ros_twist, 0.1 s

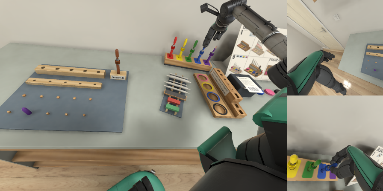R 505 -718 955, 1 -3 -100, 51 -86 3, 4, tips 15 36 124, 25 54 125, 6 55 124, -10 43 56, -22 42 51. L 484 289 1289, 0 0 -100, -95 -30 0, 96, tips 15 12 123, 21 -106 124, 4 -106 125, -13 -107 122, -28 -104 102. Base. Head -32 39. Camera 162 -44 1214, 51 -42 -76, -52 -84 12

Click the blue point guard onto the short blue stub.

right_twist: {linear: {x: -0.002, y: -0.002, z: 0.034}, angular: {x: 0.00, y: 0.00, z: 0.00}}
right_gripper: {position: 0.003}
right_thumb: {thumb_x: -0.006, thumb_y: -0.045, thumb_z: 0.010}
right_index: {index_x: 0.009, index_y: 0.026, index_z: 0.006}
right_middle: {middle_x: 0.002, middle_y: 0.020, middle_z: 0.004}
right_ring: {ring_x: 0.000, ring_y: 0.000, ring_z: 0.000}
right_little: {little_x: 0.000, little_y: 0.000, little_z: 0.000}
left_twist: {linear: {x: 0.000, y: 0.000, z: 0.000}, angular: {x: 0.00, y: 0.00, z: 0.00}}
left_gripper: {position: 0.096}
left_thumb: {thumb_x: 0.000, thumb_y: 0.000, thumb_z: 0.000}
left_index: {index_x: 0.000, index_y: 0.000, index_z: 0.000}
left_middle: {middle_x: 0.000, middle_y: 0.000, middle_z: 0.000}
left_ring: {ring_x: 0.000, ring_y: 0.000, ring_z: 0.000}
left_little: {little_x: 0.000, little_y: 0.000, little_z: 0.000}
cmd_vel: {linear: {x: 0.000, y: 0.000}, angular: {z: 0.00}}
head: {pan: 0.00, tilt: 0.00}
